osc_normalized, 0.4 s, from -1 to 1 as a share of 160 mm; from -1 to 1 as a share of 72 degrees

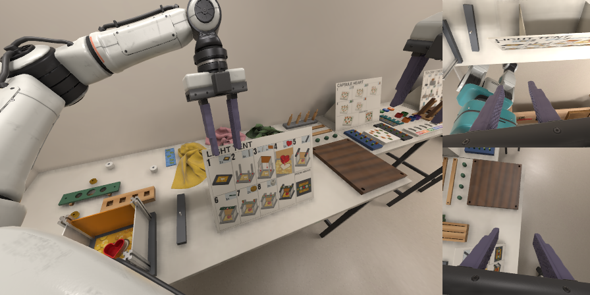R 604 -267 414, 20 -27 -94, -79 -61 0, 69. L 407 122 330, -30 -31 -90, 73 -69 -1, 48. Base. Head 22 41. Camera 148 32 566, 70 28 -66, 37 -93 0

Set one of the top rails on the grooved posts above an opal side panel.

[0.000, 0.000, 0.000, 0.000, 0.000, 0.000, -0.08, 0.531, 0.103, 0.005, -0.036, 0.018, 0.356, 0.24, 0.000, 0.000, 0.000, 0.000, 0.000]
